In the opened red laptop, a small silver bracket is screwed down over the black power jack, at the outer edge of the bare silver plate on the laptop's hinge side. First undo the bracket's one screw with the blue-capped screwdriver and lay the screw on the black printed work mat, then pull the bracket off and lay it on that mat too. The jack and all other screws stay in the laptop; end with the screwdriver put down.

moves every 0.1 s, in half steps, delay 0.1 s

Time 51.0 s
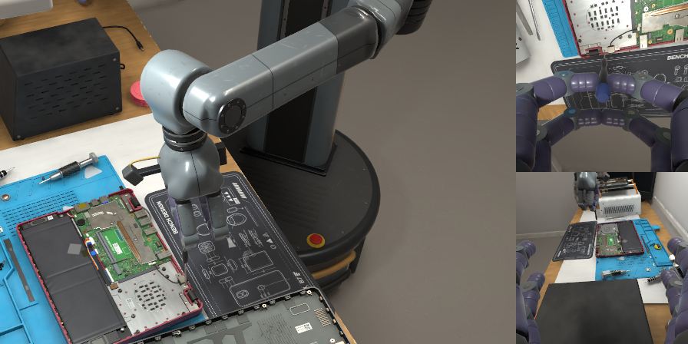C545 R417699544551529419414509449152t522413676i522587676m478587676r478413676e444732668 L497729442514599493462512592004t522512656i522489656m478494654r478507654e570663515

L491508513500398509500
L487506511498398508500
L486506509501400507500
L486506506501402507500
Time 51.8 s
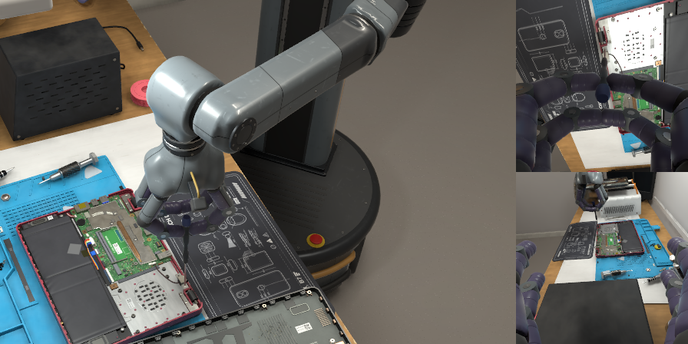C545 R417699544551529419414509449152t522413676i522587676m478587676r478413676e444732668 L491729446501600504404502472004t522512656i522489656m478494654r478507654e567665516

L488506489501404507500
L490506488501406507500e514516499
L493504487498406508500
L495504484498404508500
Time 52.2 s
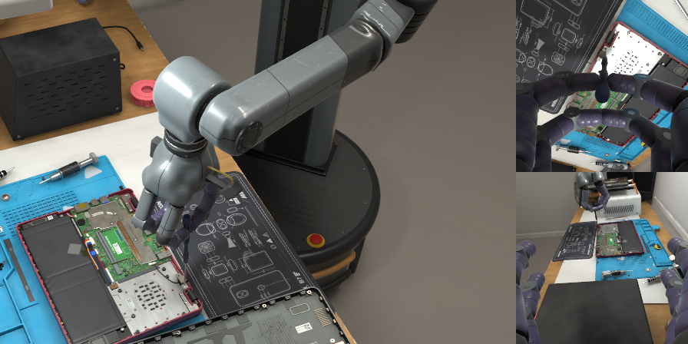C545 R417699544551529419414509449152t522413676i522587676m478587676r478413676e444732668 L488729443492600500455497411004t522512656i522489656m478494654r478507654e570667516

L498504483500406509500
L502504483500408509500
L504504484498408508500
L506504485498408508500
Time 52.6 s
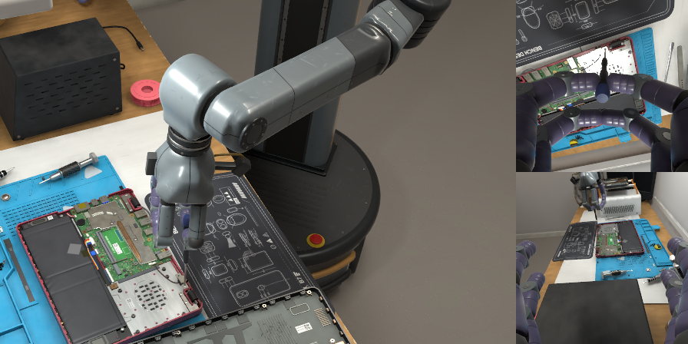C545 R417699544551529419414509449152t522413676i522587676m478587676r478413676e444732668 L487729439489599492526495403004t522512656i522489655m478494654r478507654e574669515

L510504485500410509500
L512504486500410509500
L513504489498408508500
L514504491498408508500
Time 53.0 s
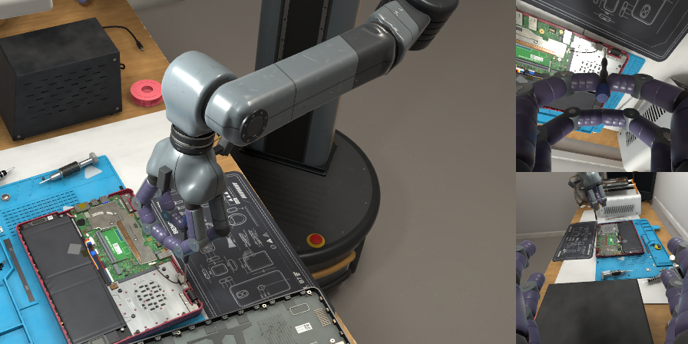C545 R417699544551529419414509449152t522413676i522587676m478587676r478413676e444732668 L489729436491598484582498443004t522512656i522489655m478494654r478507654e577669514

L516504495498410508500e500520500
L515506497498410508500e493538505
L516506499499406506500e485538510
L517506502499402506500e484526509
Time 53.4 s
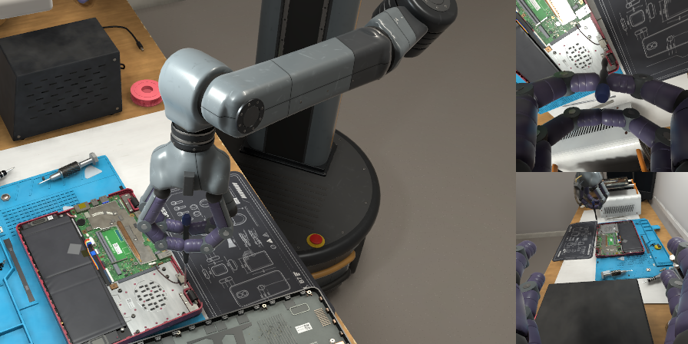C545 R417699544551529419414509449152t522413676i522587676m478587676r478413676e444732668 L492729435497598479600503500004t522512656i522489656m478494654r478507654e577673514

L514506503497416505500
L508506502499456502500
L504506500500488500500
hold
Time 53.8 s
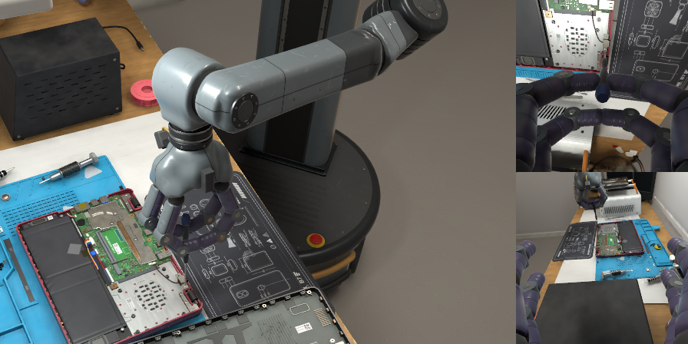C545 R417699544551529419414509449152t522413676i522587676m478587676r478413676e444732667 L495729436505598480584507554004t522512656i522489655m478494654r478507654e574676516

hold
L503498499
L501492498498506499500
L493490496500542496500t500486491i499522484
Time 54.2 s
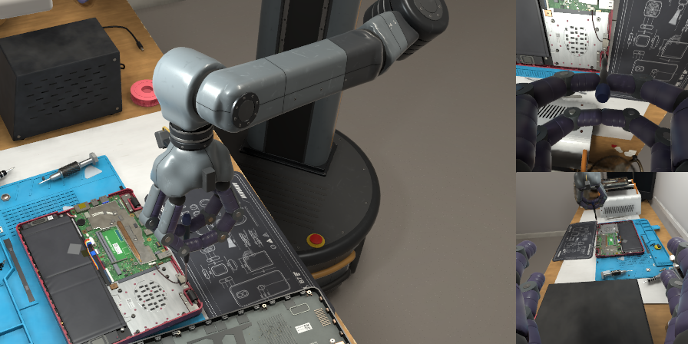C545 R417699544551529419414509449152t522413676i522587676m478587676r478413676e444732667 L495728436505598480584507553004t522512656i522489656m478494654r478507654e574676515

L486492497501580494500i499522484e512484495
L483496498502592492500i499522484e514470494
L485500499502592492500i499522484e513460493
L486500501501590494500i499522484e508472493
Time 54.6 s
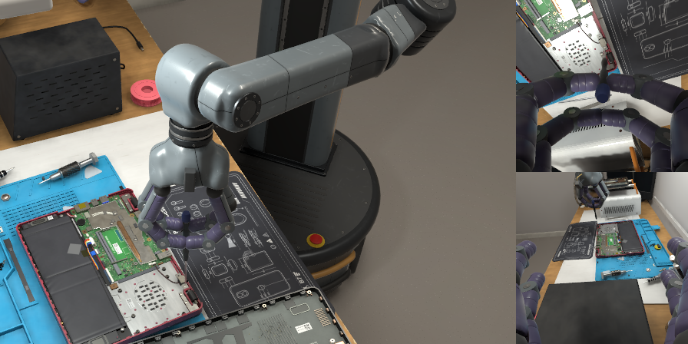C545 R417699544551529419414509449152t522413676i522587676m478587676r478413676e444732667 L492727435498598479600501498004t522512656i522489656m478494654r478507654e576672514

L488500505503590495500i499522484e504492497
L487500507503590495500i499522484e500496500
L488502510501590494500i499522484e496500500
L489500512502590492500i499522484
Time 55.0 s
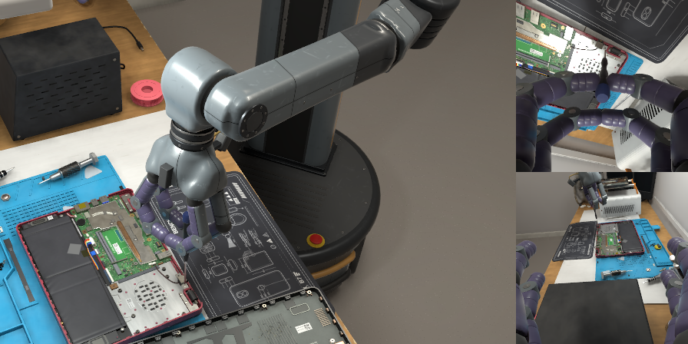C545 R417699544551529419414509449152t522413676i522587676m478587676r478413676e444732668 L489727436491598484580497441004t522512656i522489656m478494654r478507654e577668514

L492502514502590492500i499522484
L495500513501590494500i499522484
L499502515501590494500i499522484
L501502516501590494500i499522484
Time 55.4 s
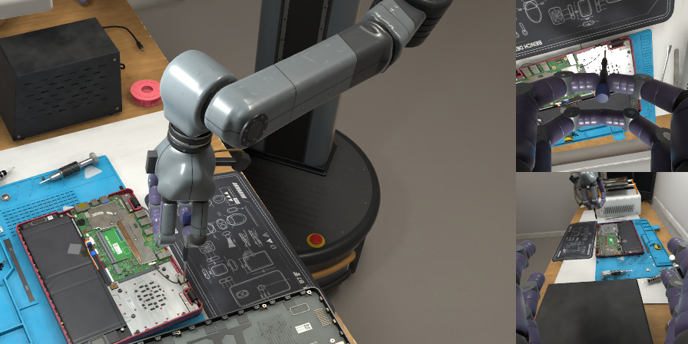C545 R417699544551529419414509449152t522413676i522587676m478587676r478413676e444732668 L487727440488599494514495401004t522512656i522489656m478494654r478507654e575668514

L501500516502592492500i499522484
L506500514500592491500i499522484
L509500514500594491500i499522484
L511500513502594492500i499522484
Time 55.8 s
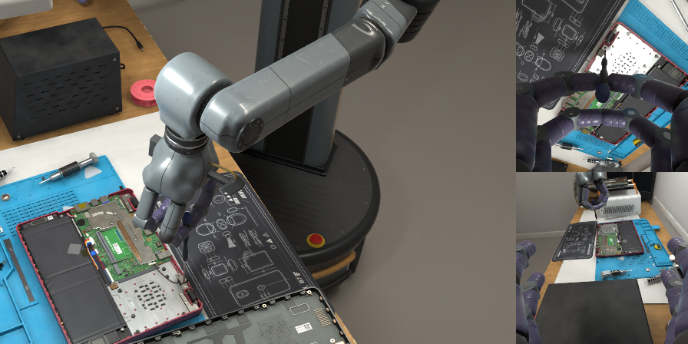C545 R417699544551529419414509449152t522413676i522587676m478587676r478413676e444732668 L488728444493600501445497416004t522512656i522489656m478494654r478507654e571667515

L513500509502594492500i499522484
L514500508502594492500i499522484
L515500506502594492500i499522484
L517498502502592492500i499522484
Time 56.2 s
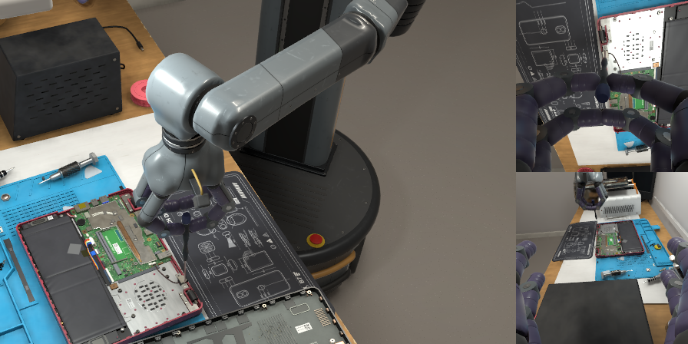C545 R417699544551529419414509449152t522413676i522587676m478587676r478413676e444732668 L491728446502600505403503475004t522512656i522489656m478494654r478507654e567665517

L516498499500594491500i499522484
L515498497501596494500i498522484
L515500492502596492500i498522484
L515500490502598492500i498522484
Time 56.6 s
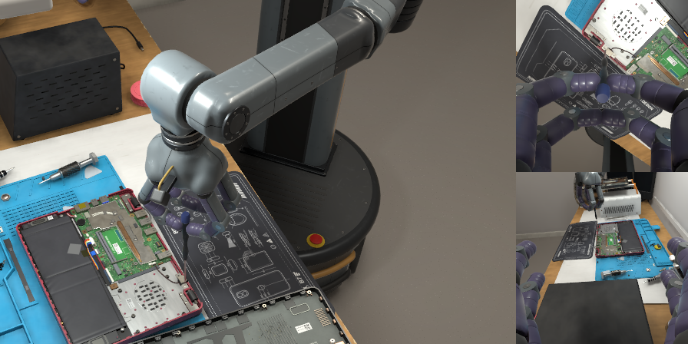C545 R417699544551529419414509449152t522413676i522587676m478587676r478413676e444732668 L495728446509600502408508538004t522512656i522489656m478494654r478507654e566663517

L511498488502602492500i498522484
L510496485500602491500i498522484
L507496483500602491500i498522484
L502498483502602492500i498522484
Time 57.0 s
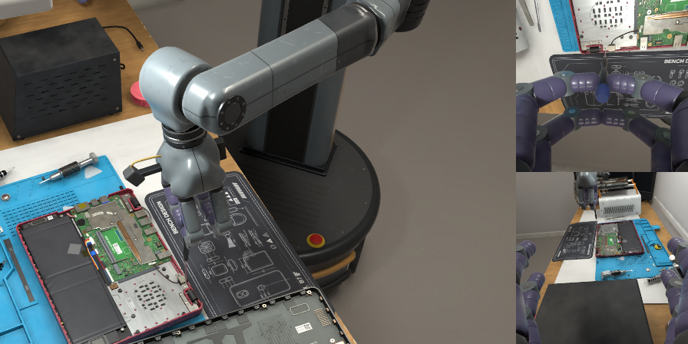C545 R417699544551529419414509449152t522413676i522587676m478587676r478413676e444732668 L498727442515599492472512595004t522512656i522489656m478494654r478507654e569662516

L500500482502602492500i498522484
L499500486502588492500i498522484
L499500493502548496500i498522484
L501502498500514500500i498522484
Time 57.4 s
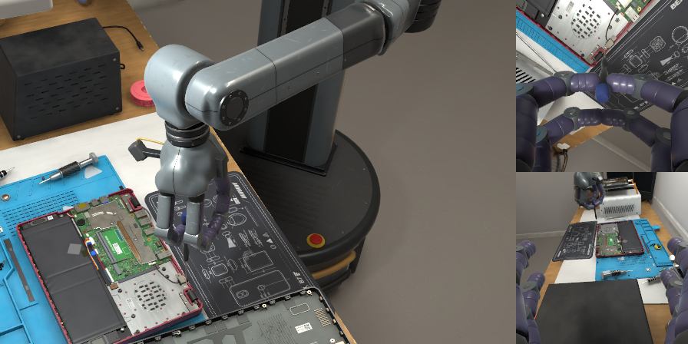C545 R417699544551529419414509449152t522413676i522587676m478587676r478413676e444732668 L497727438512598484540510591004t522512656i522489656m478494654r478507654e573661515

L500504500i498522484
L500504500i498522484
Li498522484
L499500502500500500500i498522484
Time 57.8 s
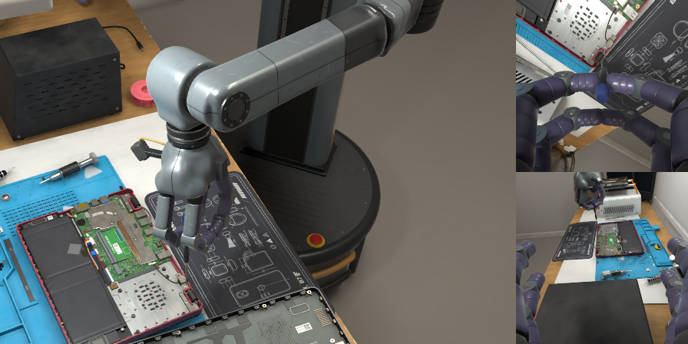C545 R417699544551529419414509449152t522413676i522587676m478587676r478413676e444732668 L497728438511598483542510590004t522512656i522489656m478494654r478507654e574662514

Li498522484
Li498522484
Li498522484
L500502500i498522484
L500504500i498522484
Li498522484
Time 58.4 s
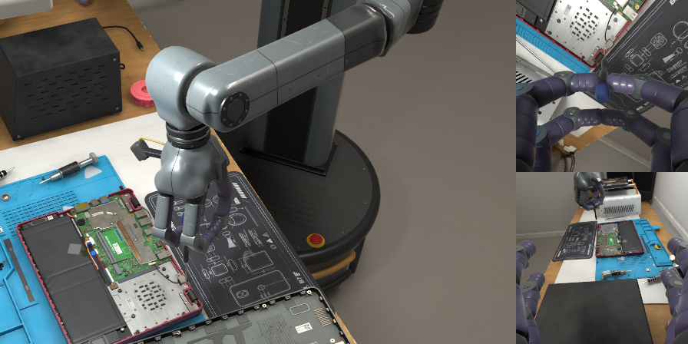C545 R417699544551529419414509449152t522413676i522587676m478587676r478413676e444732668 L497728438511598483542510590004t522512656i522489656m478494654r478507654e573662514

L501502498i498522484
L501504498i498522484
L501506503500488500500i498522485
L502506510500448504500i498522485
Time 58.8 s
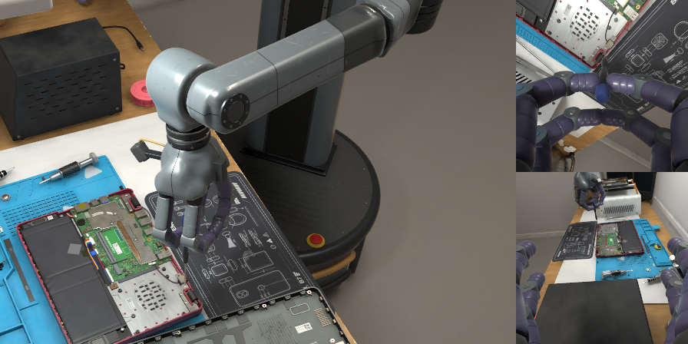C545 R417699544551529419414509449152t522413676i522587676m478587676r478413676e444732668 L497729438511598483542510590004t522512656i522489656m478494654r478507654e573662514

L503506515499412506500i498522485
L503506515498398508500i498522485
L500508518498396508500i498522485
L496506516498396508500i498522485
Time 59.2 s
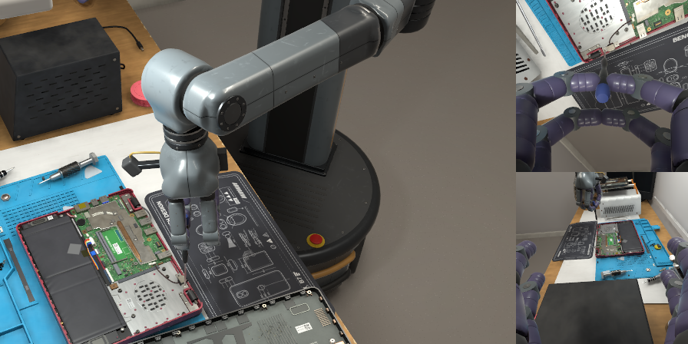C545 R417699544551529419414509449152t522413676i522587676m478587676r478413676e444732668 L497729441514599490486512598004t522512656i522489655m478494654r478507654e570662515

L492506514499396506500i498522485
L489506512499398506500i498522485
L485506510498400508500i498522485
L486506509498400508500i498522485
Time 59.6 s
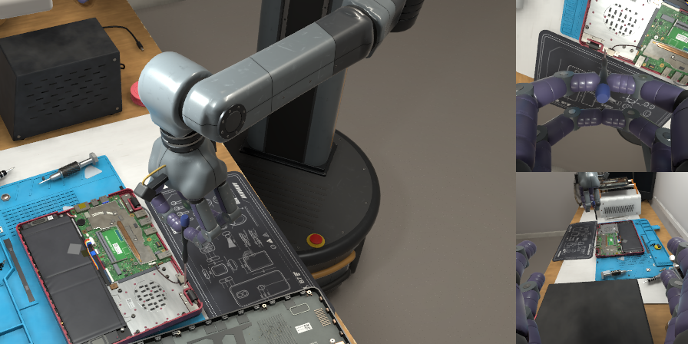C545 R417699544551529419414509449152t522413676i522587676m478587676r478413676e444732668 L496729444513599498426511566004t522512656i522489655m478494654r478507654e566663517

L486506504500400509500i498522485
L484506501500402509500i498522485
L483506498498404508500i498522485e503516499
L484506496498404508500i498522485
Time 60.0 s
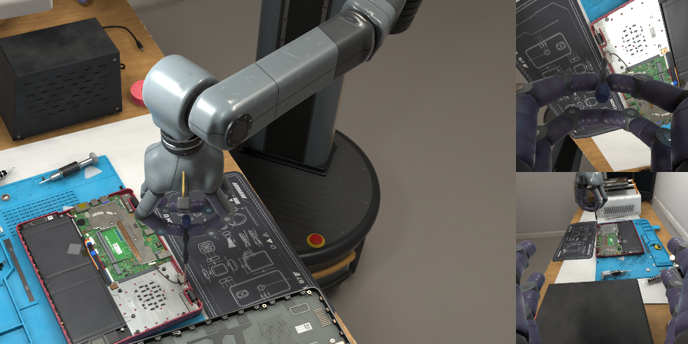C545 R417699544551529419414509449152t522413676i522587676m478587676r478413676e444732668 L492729446504600504401504486004t522512656i522489655m478494654r478507654e566664517

L489504492500404509500i498522485
L490504488500406509500i498522485
L491504486500406509500i498522485
L492504485500404509500i498522485
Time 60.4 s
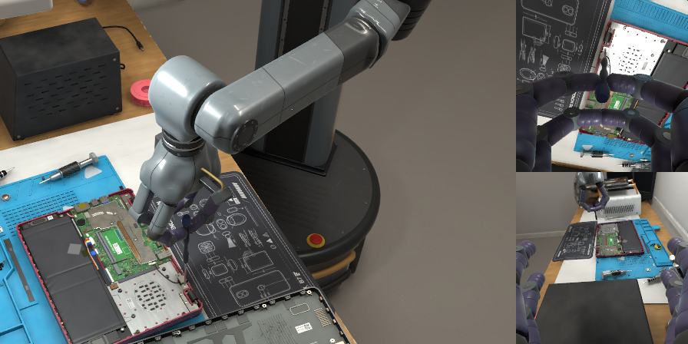C545 R417699544551529419414509449152t522413676i522587676m478587676r478413676e444732667 L488729444495600502435498424004t522512656i522489655m478494654r478507654e568667516

L495504484498404508500i498523485
L499504484498406508500i498523485
L502504483498406508500i498522485
L505504482498406508500i498522485
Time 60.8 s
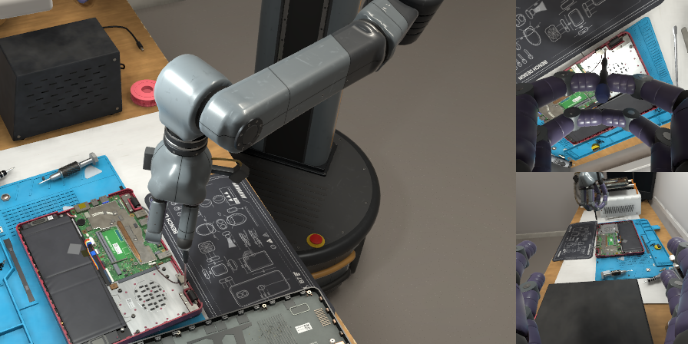C545 R417699544551529419414509449152t522413676i522587676m478587676r478413676e444732667 L487729441490599495503495400004t522512656i522489656m478494654r478507654e572668515

L508504484498408508500i498522485
L510504485497408510500i498523485
L511504488497408510500i498522485
L515504490498408508500i498522485
